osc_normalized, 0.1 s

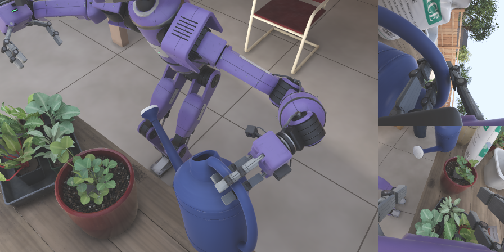R 490 -84 478, -1 74 -68, 100 8 6, 128. L 487 614 439, 91 -33 -25, 30 11 95, 26. Camera 822 782 1102, -49 -40 -77, -64 77 0

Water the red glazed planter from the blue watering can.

[0.000, 0.000, 0.000, 0.000, 0.000, 0.000, -1.00, 0.009, -0.009, -0.087, -0.015, -0.002, -0.025, 0.99]
